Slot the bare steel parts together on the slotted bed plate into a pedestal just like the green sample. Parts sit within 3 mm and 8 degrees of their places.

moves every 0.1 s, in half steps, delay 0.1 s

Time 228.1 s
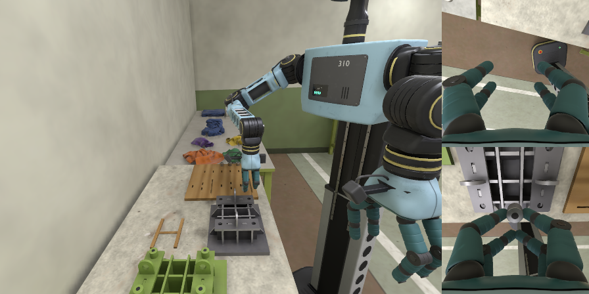C520 R524603423500600500501500600017t518483630i519516631m481506627r481494627e518540502 L562567316500600500480500598063t519539631i519460631m481460631r481540631e639507318

R533544391
R526564423
R517574456
R508568482
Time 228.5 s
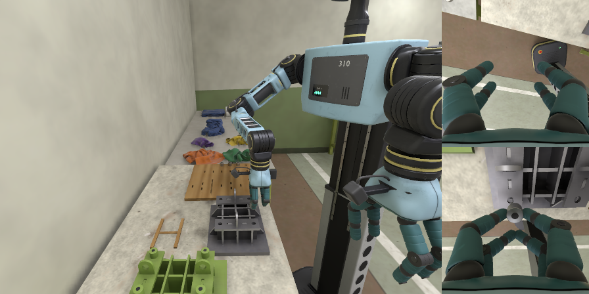C520 R529610406500600501501499600017t518483630i519516631m481506627r481494627e520544483 L562567315500600500480500598063t519539631i519460631m481460631r481540631e639507318

R504556498
R500536504
R500518504
hold
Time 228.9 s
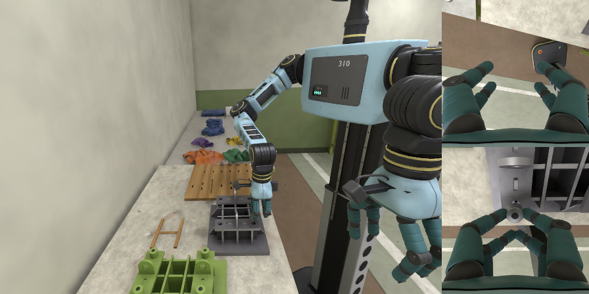C520 R530618404500600500501500600017t518483630i519516631m481506627r481494627e523547479 L562567316500600500480500598063t519539631i519460631m481460631r481540631e639507318

hold
hold
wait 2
R500500506502500498500
R498502506504500498500
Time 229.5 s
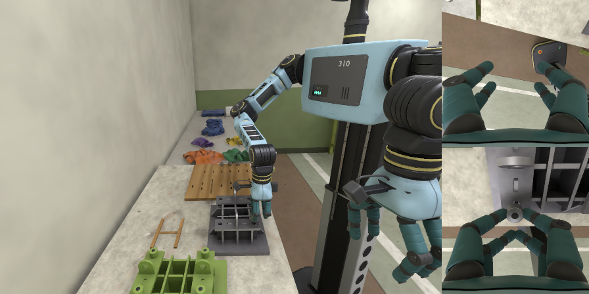C520 R530619404500600500501500600017t518483630i519516631m481506627r481494627e523548479 L562567316500600500480500598063t519539631i519460631m481460631r481540631e639507318

R498506504504500498500
R500510504
R500512502
R502512504
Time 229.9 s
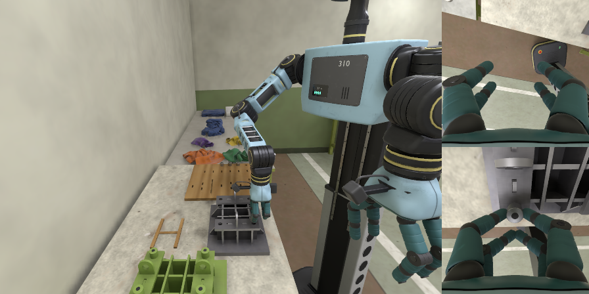C520 R529620405501600502501498600017t518483630i519516631m481506627r481494627e524548479 L562567315500600500480500598063t519539631i519460631m481460631r481540631e639507318

R502512504
R502512504
R500512502
R500512502
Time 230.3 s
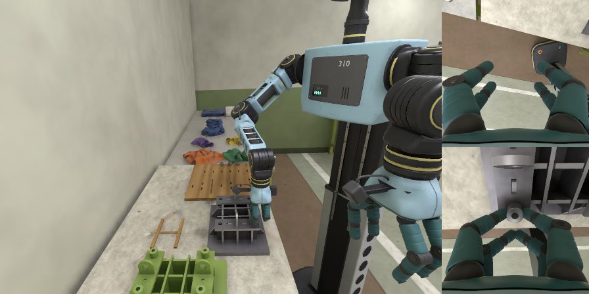C520 R529622405501600502501498600017t518483630i519516631m481506627r481494627e524549478 L562567316500600500480500598063t519539631i519460631m481460631r481540631e639507318

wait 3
Rt500511496i500480491m500491495r500509495
Rt500504499i500493498m500497499r500503499
Rt500499500i500501500m500501500r500499500
Rt500497500i500503500m500503500r500497500
Rt500495500i500505500m500505500r500495500
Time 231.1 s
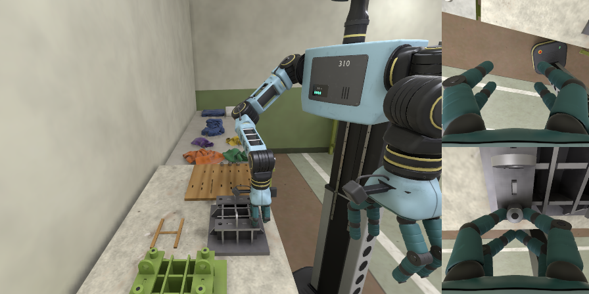C520 R529624405501600502501498600019t518482630i519517631m481506627r481493628e525549478 L562567316500600500480500598063t519539631i519460631m481460631r481540631e639507318

Rt500491500i500508500m500514502r500486502
Rt500493501m500515503r500485503
Rt500497501m500513503r500487503
Ri500502500m500508502r500492502
